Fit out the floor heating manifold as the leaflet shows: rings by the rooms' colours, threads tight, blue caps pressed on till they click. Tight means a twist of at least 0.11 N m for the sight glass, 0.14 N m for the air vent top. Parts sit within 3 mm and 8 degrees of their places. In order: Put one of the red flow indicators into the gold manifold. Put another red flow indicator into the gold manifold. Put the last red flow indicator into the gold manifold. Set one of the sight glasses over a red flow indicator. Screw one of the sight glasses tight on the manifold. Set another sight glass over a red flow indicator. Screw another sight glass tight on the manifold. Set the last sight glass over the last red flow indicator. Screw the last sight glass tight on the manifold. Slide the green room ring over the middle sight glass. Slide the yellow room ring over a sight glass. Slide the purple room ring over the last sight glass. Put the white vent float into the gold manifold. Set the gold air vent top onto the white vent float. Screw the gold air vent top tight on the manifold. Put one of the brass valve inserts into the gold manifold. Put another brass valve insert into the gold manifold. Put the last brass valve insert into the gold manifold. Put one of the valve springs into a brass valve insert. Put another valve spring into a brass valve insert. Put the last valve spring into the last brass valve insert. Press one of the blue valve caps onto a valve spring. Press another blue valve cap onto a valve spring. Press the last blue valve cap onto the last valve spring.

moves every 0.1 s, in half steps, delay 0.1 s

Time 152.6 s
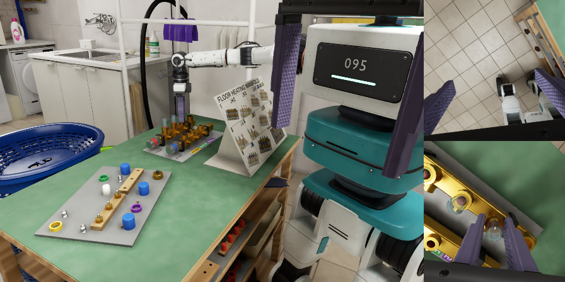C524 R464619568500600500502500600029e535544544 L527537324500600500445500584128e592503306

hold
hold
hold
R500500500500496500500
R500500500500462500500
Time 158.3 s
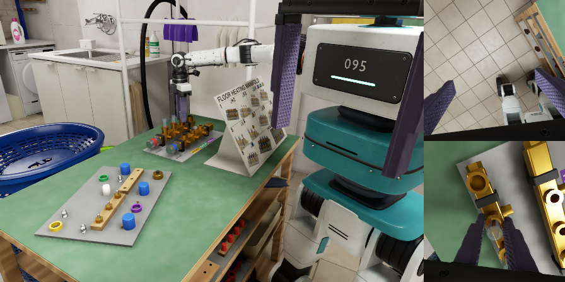C524 R464619568500600500548500412029e534542544 L527537324500600500445500584128e592503306

R500500500500502500514
R500500500500502500511
hold
hold
R500498500
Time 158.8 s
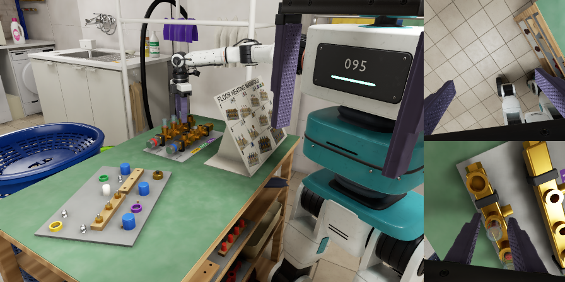C524 R464619568500600500548500412043e535542544 L527537324500600500445500584128e592503306

R500480500
R500458500e504500501
R497438492500496500500e499496502
R490426481501490498500e492488499
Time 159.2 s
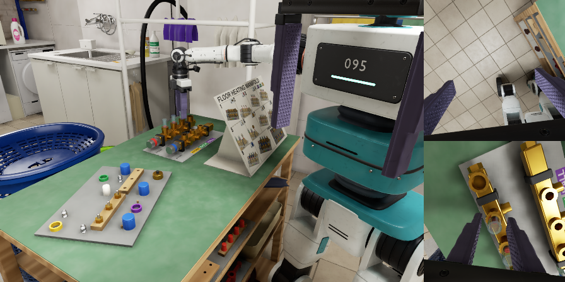C524 R464613568500600500548500412040e535541544 L527537324500600500445500584128e592503306

R479442460501480496500e483492494
R468472439501470496500
R461494428503466497500
R461502428503464497500
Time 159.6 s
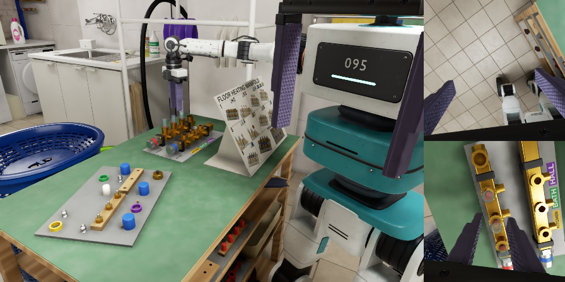C524 R458603558502600501562500422040e532540544 L527537324500600500445500584128e592503306

R461504428501464498500
R463506428501464498500
R463506428503464499500
R462508426503464499500
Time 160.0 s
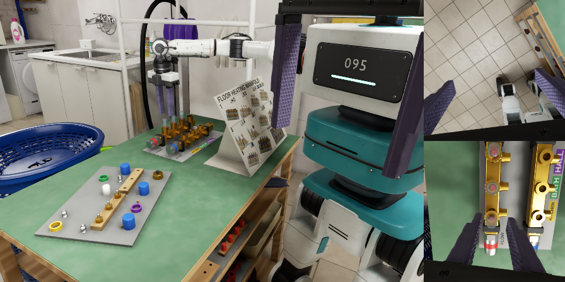C524 R450604542503600504582500442040e524537541 L527537324500600500445500584128e592503306

R461510428503464499500
R461510428503466499500
R463510428503466499500
R460512429503464499500
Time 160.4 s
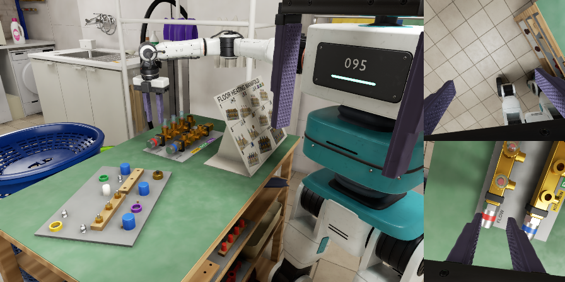C524 R441606525502600507594500466040e514534535 L527537324500600500445500584128e592503306

R460512429503464499500
R461512428503464499500
R461512428502464501500
R461514428502466501500
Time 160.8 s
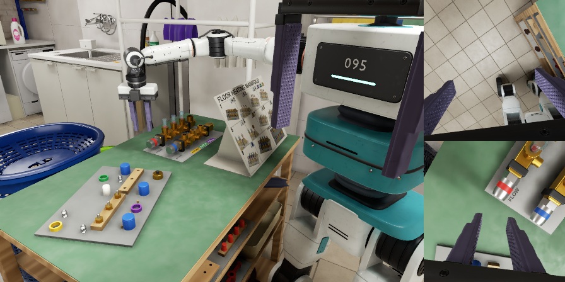C524 R432609510501599510600499494040e504532526 L527537324500600500445500584128e592503306

R459514429504466501500e457492450 Le502500501
R460514429504464501500e459492446
R459512427502464501500e464496443
R461516428504464501500
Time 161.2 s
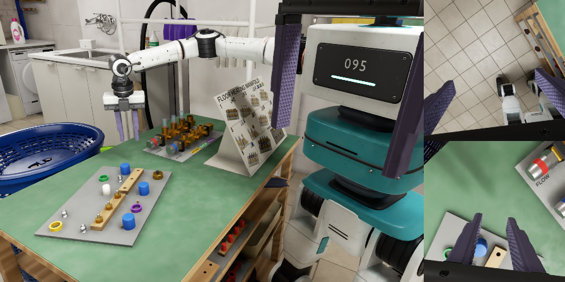C524 R423612494498599512598499521040e494531515 L527537324500600500445500584128e592503306

R460518429503464503500
R459518427501464503500
R459520427501466503500
R459522427503466503500
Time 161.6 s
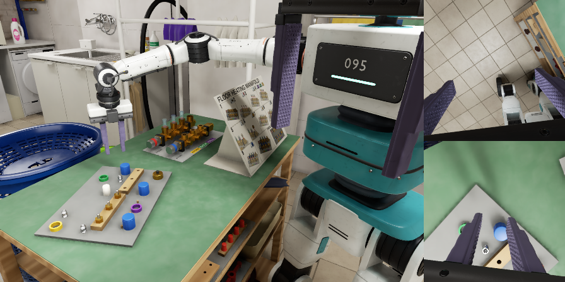C524 R414616478494599513588499547040e486532501 L527537324500600500445500584128e592503306

R465524440503470503500
R473524453501476503500
R487516473501488503500
R495506490
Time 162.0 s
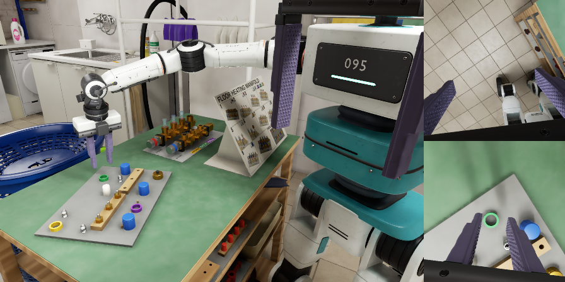C524 R407621465490599513577499564040e482537486 L527537324500600500445500584128e592503306

hold
hold
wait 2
R499500502
R499500502500498500500
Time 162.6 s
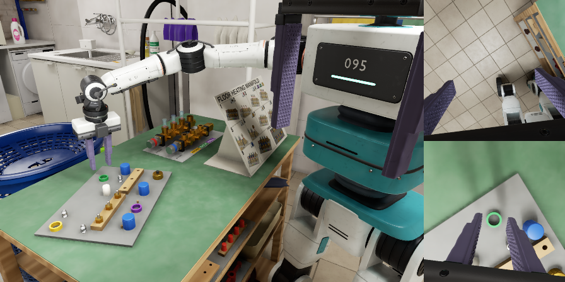C524 R407621465489598513577500564040e482537485 L527537324500600500445500584128e592503306

R499500502
hold
hold
R503514499
R503530499
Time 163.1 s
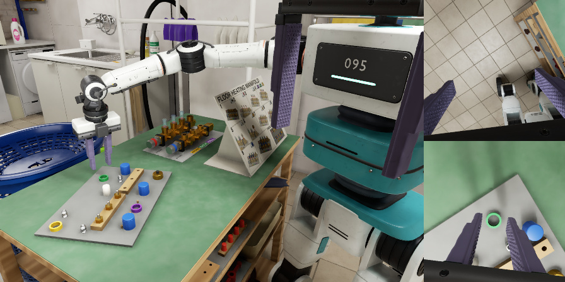C524 R407621465489598513576500565040e482537485 L527537324500600500445500584128e592503306

R503540499
R501542498
R501536498
R500526500
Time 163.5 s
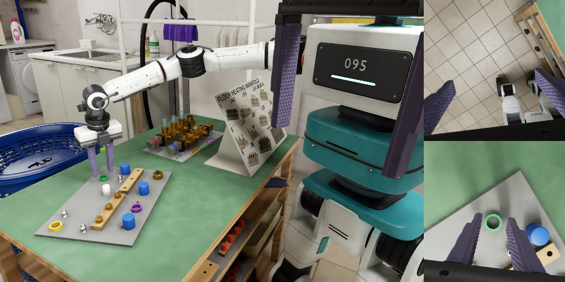C524 R407629465489598513576500565040e482541483 L527537324500600500445500584128e592503306

R500514500
hold
hold
hold
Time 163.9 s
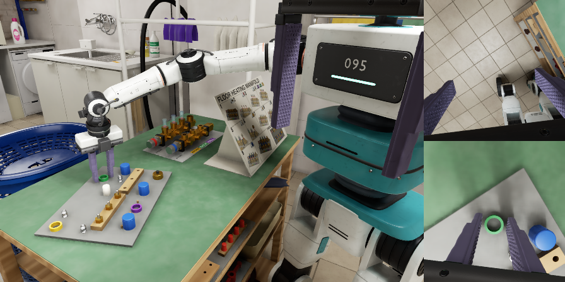C524 R407633465489598513576500565040e482543482 L527537324500600500445500584128e592503306

R499500502500500500485
hold
hold
hold
hold
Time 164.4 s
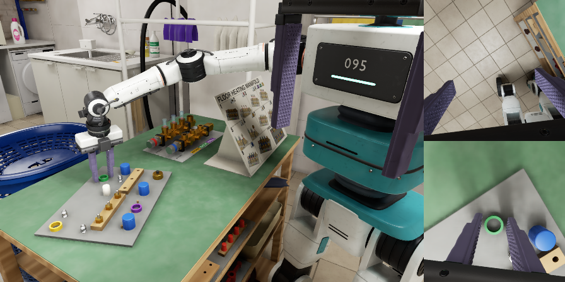C524 R407633465489598513576500565040e482543482 L527537324500600500445500584128e592503306

hold
hold
R501500498500500500495
R501486498
R500464500
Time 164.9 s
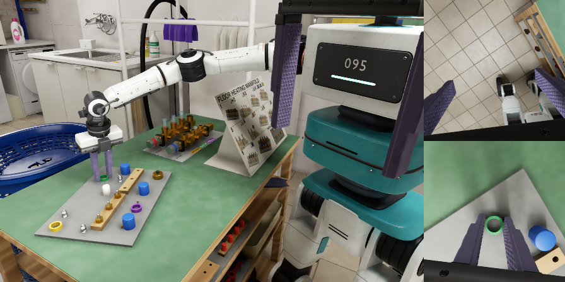C524 R407633465489598513576500565029e482543482 L527537324500600500445500584128e592503306

R506444513
R517434534
R529440558
R539454577
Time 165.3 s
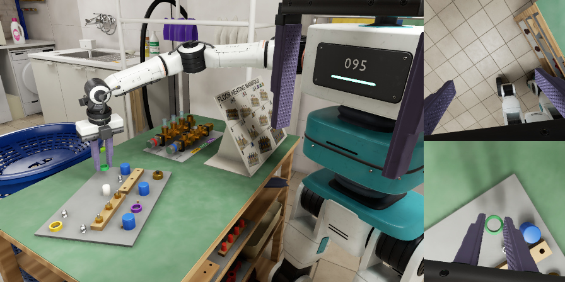C524 R409622468488598513576500565029e483536491 L527537324500600500445500584128e592503306

R546466586
R547472591499498497500
R547474591
R547476591501498498500
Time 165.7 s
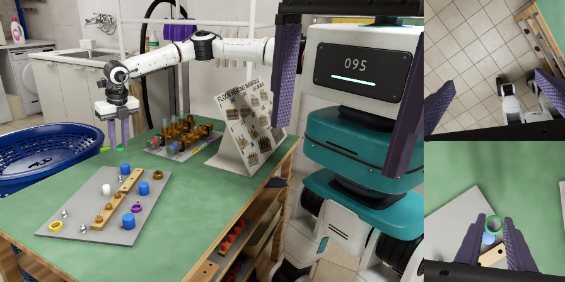C524 R419613487488598513576501565029e492532512 L527537324500600500445500584128e592503306

R549478591
R549478591
R548478593
R546480592501498498500
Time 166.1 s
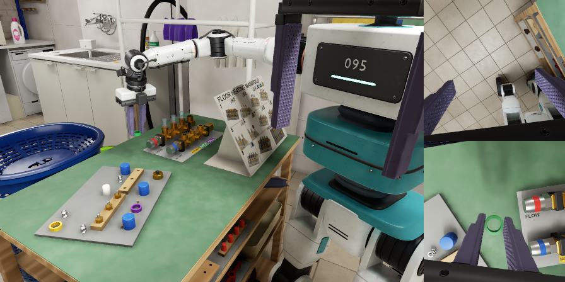C524 R430608507488598513575501566029e506533528 L527537324500600500445500584128e592503306

R546482592e565516544
R548482593e567522538
R548484593e562522534
R548488593500498500500e564522529
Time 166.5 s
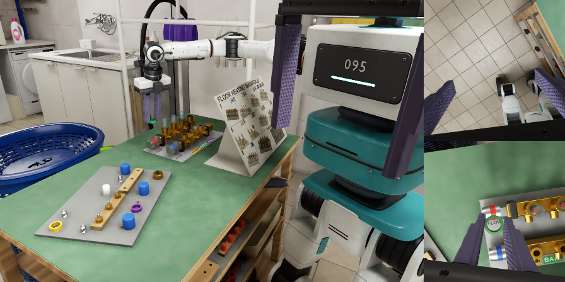C524 R440603527488599513574500567029e521536539 L527537324500600500445500584128e592503306

R548492593
R547496591
R542506580503500499500
R530518556
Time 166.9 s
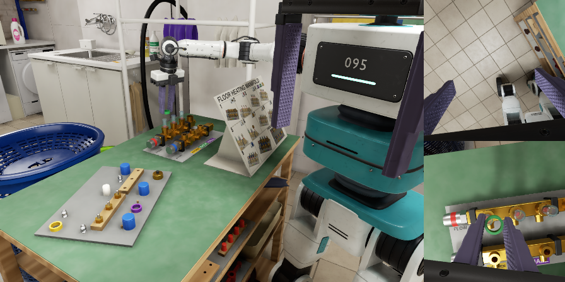C524 R451601548488599512574501568029e534540544 L527537324500600500445500584128e592503306

R516520532
R506512513
R501502503e498510499
Re498508499
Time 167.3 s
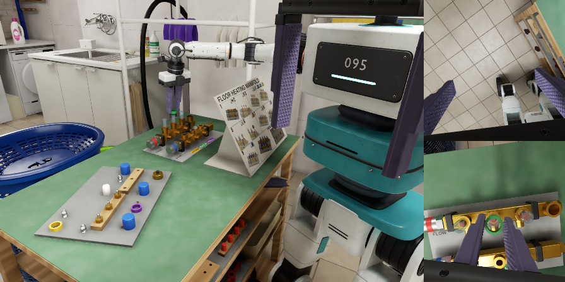C524 R456605556488598513573500568029e539541546 L527537324500600500445500584128e592503305

hold
R498506499
R499518497
R501528498
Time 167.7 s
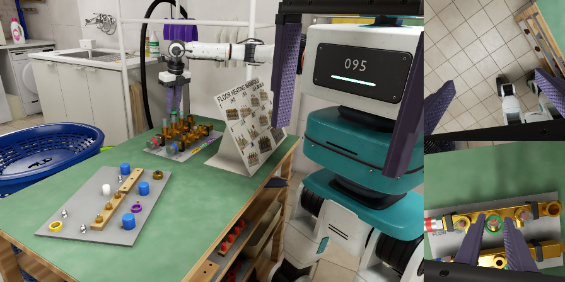C524 R456605556488598513574500568029e539542545 L527537324500600500445500584128e592503306

R500530500
R500530500
R500528500
R500524500
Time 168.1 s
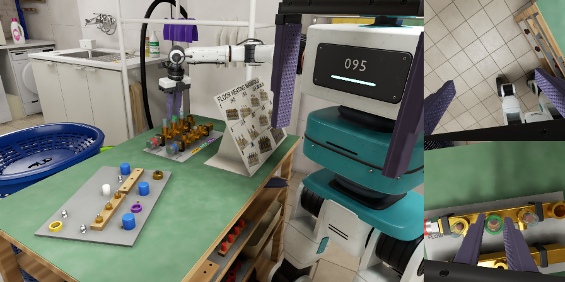C524 R456612556488598513574500568029e539542545 L527537324500600500445500584128e592503306

R500520500
R500512500
hold
hold
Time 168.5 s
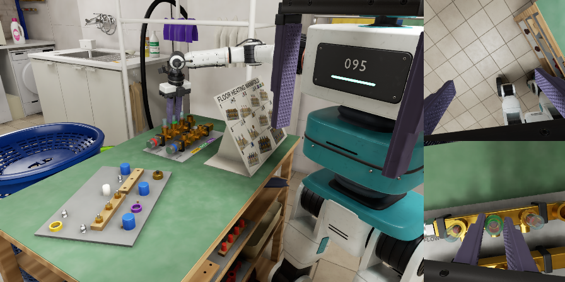C524 R456616556488598513574500568029e538542545 L527537324500600500445500584128e592503306

R500500500
hold
hold
R500500500500498500515
R500500500500498500511
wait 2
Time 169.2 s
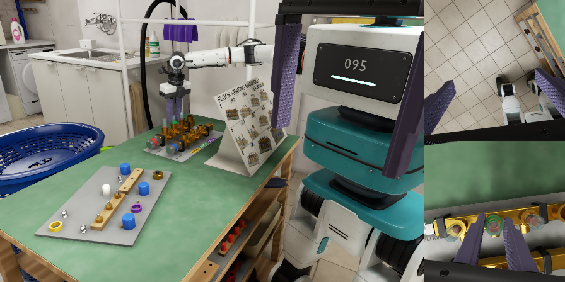C524 R456616556488598513573500568030e539542545 L527537324500600500445500584128e592503306

hold
hold
R500496500
R500476500e500504500
R500456496e500504500
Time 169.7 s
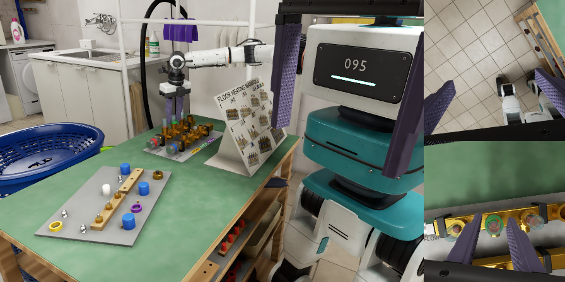C524 R456615556488598513573500568040e539542545 L527537324500600500445500584128e592503306

R492444476500496500500e496500499
R482444452502490501500
R469464428503486503500
R465486412505482504500
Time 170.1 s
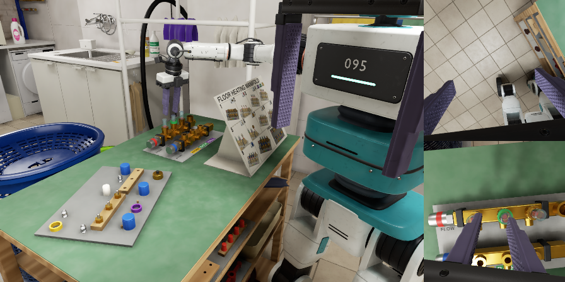C524 R453603549486598513569500572040e538542545 L527537324500600500445500584128e592503306

R462498404505480504500
R462502402502480505500
R462504402502480505500e458496482
R462506404502480505500
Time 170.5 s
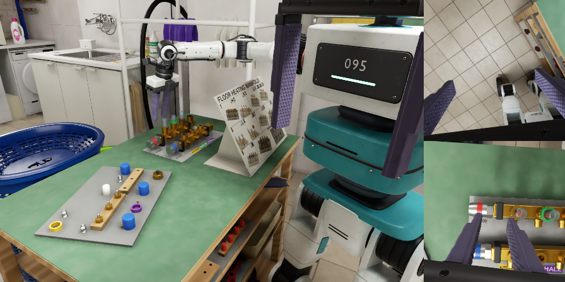C524 R444603527481597514558500581040e530538543 L527537324500600500445500584128e592503306

R460504402502480507500
R464508403502480505500
R462508402502478505500
R462510402502478507500
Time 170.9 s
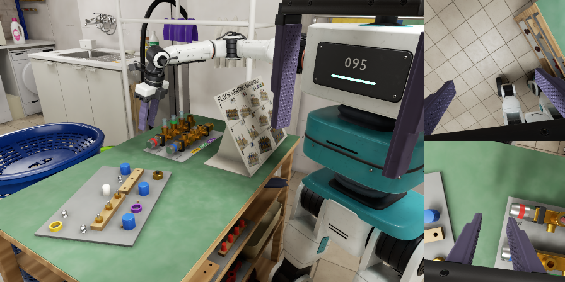C524 R435604506475596513545499589040e518535537 L527537324500600500445500584128e592503305

R462510404502480507500
R462510404502480507500
R462510402500480506500
R463510400500480506500
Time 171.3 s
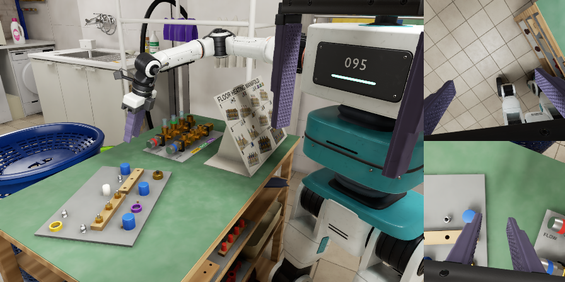C524 R427607484468594511530499595040e505532528 L527537324500600500445500584128e592503306

R460510402500480506500
R462510402502480507500
R462512402502480507500
R462512402499478508500
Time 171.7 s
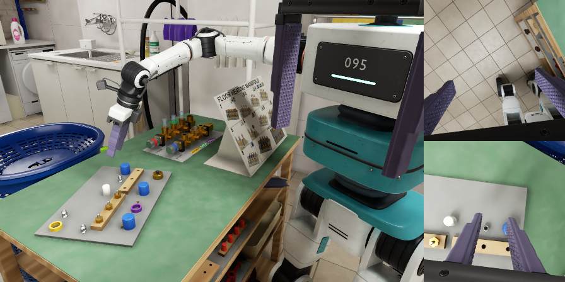C524 R418609462463593506515499599040e494530514 L527537324500600500445500584128e592503306

R463512400499478508500e465498429
R462512402499480508500
R462512402499480508500
R464514403500480506500
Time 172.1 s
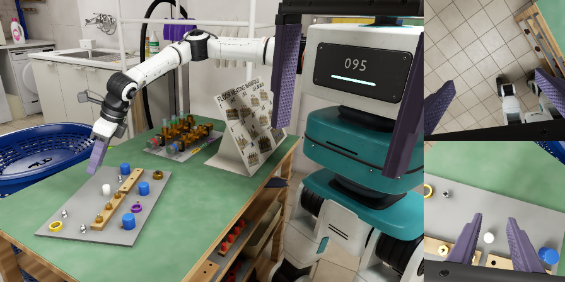C524 R409612441458591500499500600040e485530498 L527537324500600500445500584128e592503306

R463514400498480506500
R462518402497480507500
R463520405499480508500
R466520408497482507500
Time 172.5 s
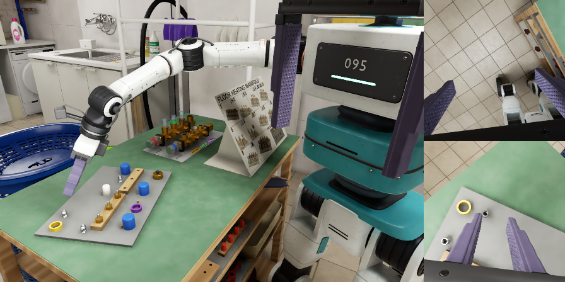C524 R401616419454589493484500599040e481534480 L527537324500600500445500584128e592503306

R472520427498486506500
R481518450498490506500
R490512475499494504500
R496504494
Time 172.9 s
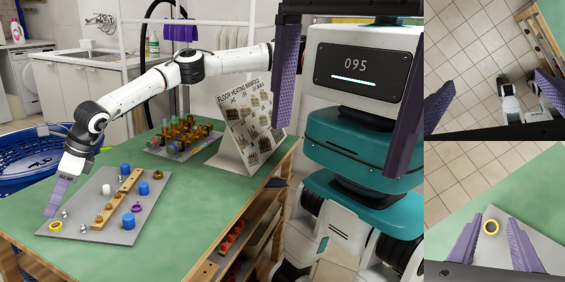C524 R396620404452587487474500597040e481541463 L527537324500600500445500584128e592503306

hold
hold
R497514501
R496530500
R496540499
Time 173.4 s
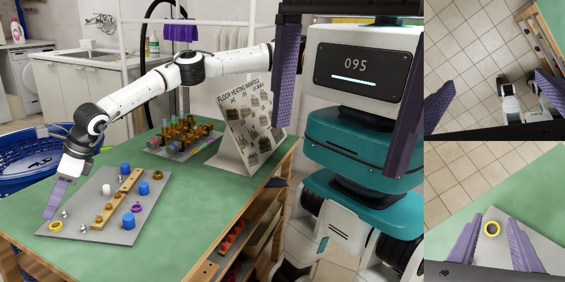C524 R395621404452587487474500597040e481542461 L527537324500600500445500584128e592503306

R498542499
R500536500
R501526503
R500514500
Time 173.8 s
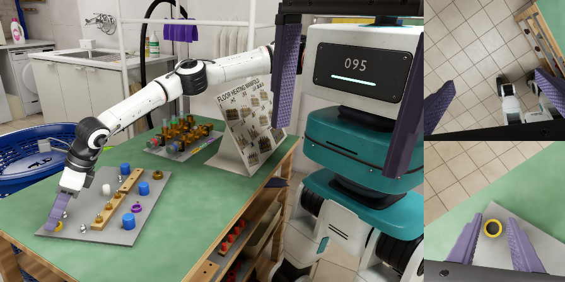C524 R395630404452587487474500597040e483547458 L527537324500600500445500584128e592503306

R500504500
hold
hold
R500500500500500500485
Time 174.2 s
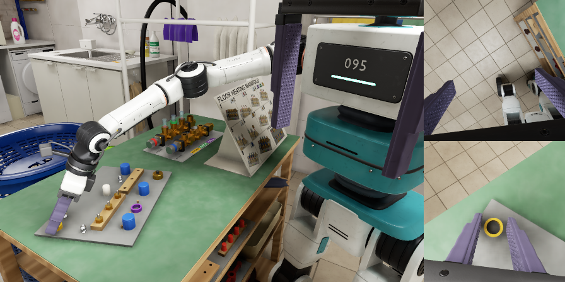C524 R395632404452587487474500597040e483549457 L527537324500600500445500584128e592503306

hold
hold
hold
R500496500
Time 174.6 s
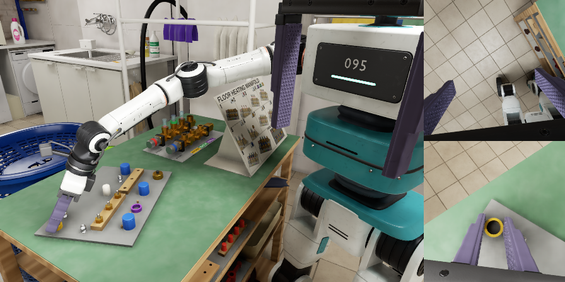C524 R395632404452587487474500597029e483549457 L527537324500600500445500584128e592503306

R500474500500500500495
R500450504
R508440529500506500500
R519442556500514500500
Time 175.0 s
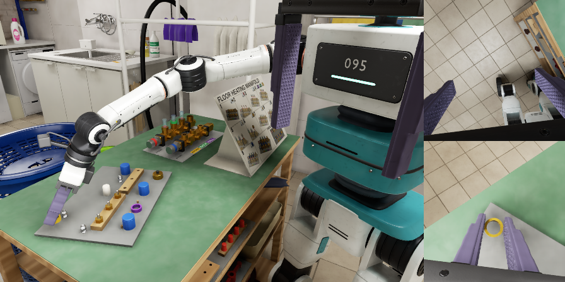C524 R395624405451586487475500597029e482545460 L527537324500600500445500584128e592503306

R527456581501520498500
R533472598501524498500
R538482604501526498500e508468593
R537484606501528498500e515474585
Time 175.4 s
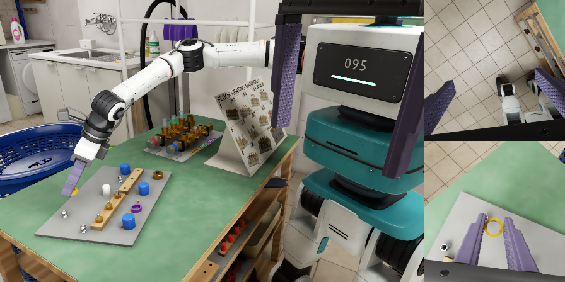C524 R402615424450586495490500600029e481535480 L527537324500600500445500584128e592503306

R537484606501528498500e522480583
R539486607501528498500
R539486607501528498500
R537486606501526498500
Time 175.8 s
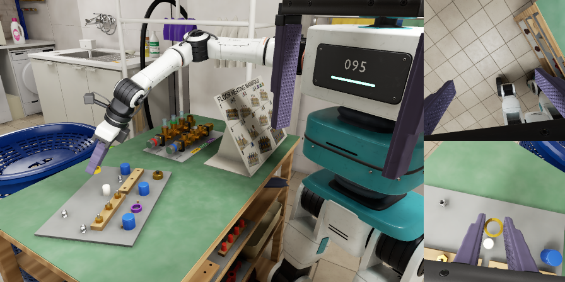C524 R410612447450586505511500599029e485531499 L527537324500600500445500584128e592503306

R537486606501526498500
R537488606500528500500
R537488606500528500500
R539488607501528498500
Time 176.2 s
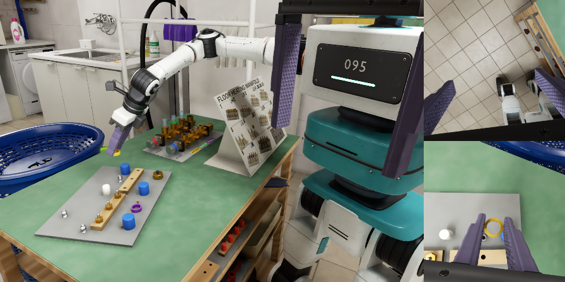C524 R419609470452587515531501595029e494531515 L527537324500600500445500584128e592503306

R537488606501526498500
R537488606503526499500
R539488605502528501500
R539490605500528500500
